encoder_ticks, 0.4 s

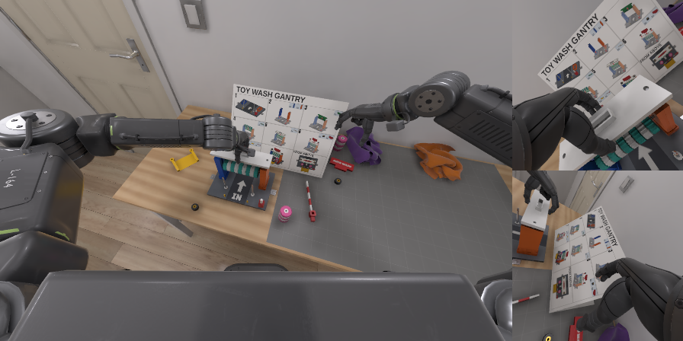R joints 79 75 -76 112 87 -57 3, 502 -282 255, 0 1 -100, 82 57 0, 73, tips 12 -3 104, 20 82 106, 6 82 105, -8 34 56, -18 33 50. L joints 84 37 -98 118 44 -70 76, 493 51 173, 0 1 -100, -96 27 0, 51, tips 13 -5 105, 20 -68 105, 5 -69 105, -8 -36 47, -19 -35 43. Torso joints 747. Base. Head 0 56. Camera 124 -1 624, 55 0 -83, 1 -100 0
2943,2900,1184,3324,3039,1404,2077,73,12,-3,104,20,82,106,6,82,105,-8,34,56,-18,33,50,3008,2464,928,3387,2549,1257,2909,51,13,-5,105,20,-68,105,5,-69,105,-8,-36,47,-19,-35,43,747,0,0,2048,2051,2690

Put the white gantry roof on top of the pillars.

2943,2900,1184,3324,3039,1404,2077,73,13,-3,104,20,82,106,6,82,105,-8,34,56,-17,33,49,2992,2463,921,3382,2527,1264,2914,36,14,-28,102,19,-57,104,5,-58,103,-8,-35,47,-18,-35,43,747,0,0,2048,2052,2690
